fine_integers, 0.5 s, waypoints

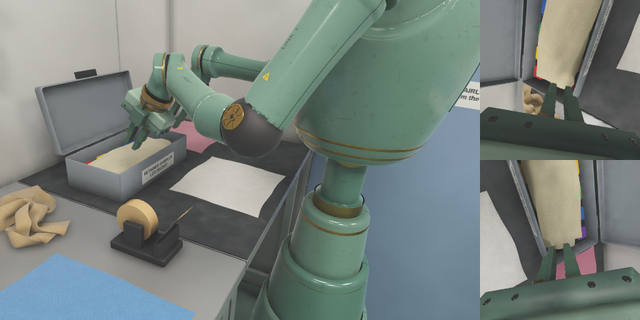R 486 -32 140, 49 -3 -87, 87 -6 49, 14. L 500 144 138, 50 -4 -87, -86 7 -50, 14. Base. Camera 57 779 455, 24 -88 -42, -95 -30 9
48635,-3206,14029,19917,18584,4918,1393,50006,14444,13831,-18574,20091,-5373,1390,0,0,0

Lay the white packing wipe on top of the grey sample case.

47350,-3727,13608,20097,18752,4583,1793,48778,13938,13509,-18792,20304,-5115,1790,0,-3,1
